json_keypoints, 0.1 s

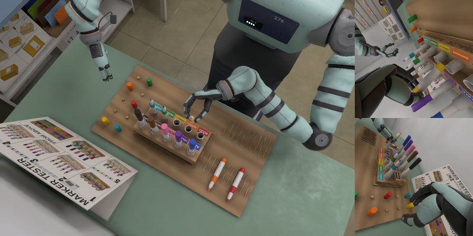R 514 -364 180, 0 0 -100, 69 72 0, 30, tips 13 18 105, 18 61 106, 4 61 105. L 495 -43 158, 96 10 -27, -11 99 -4, 14, tips 13 -27 104, 18 -53 105, 4 -53 105. Base. Camera 747 77 922, -28 -20 -94, -54 84 -2
{"right": {"points": [514.0, -363.9, 299.9, 496.7, -382.2, 179.9, 531.7, -345.9, 179.9], "thumb": [12.8, 17.7, 104.5], "index": [17.6, 60.9, 105.7], "middle": [3.6, 60.7, 105.3]}, "left": {"points": [379.9, -54.1, 191.0, 492.9, -25.6, 157.5, 496.6, -59.6, 158.7], "thumb": [13.0, -26.6, 104.3], "index": [18.1, -53.3, 105.0], "middle": [3.5, -53.4, 105.1]}, "base": [0.0, 0.0, 0.000]}

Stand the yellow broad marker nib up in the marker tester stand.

{"right": {"points": [514.1, -364.0, 299.7, 496.8, -382.2, 179.7, 531.7, -346.0, 179.7], "thumb": [13.0, 18.5, 103.9], "index": [17.4, 60.2, 105.5], "middle": [3.6, 60.8, 105.3]}, "left": {"points": [383.8, -77.9, 173.9, 502.1, -62.4, 157.9, 503.1, -82.7, 158.3], "thumb": [13.5, -32.4, 102.8], "index": [17.8, -50.3, 104.2], "middle": [3.5, -51.7, 104.4]}}
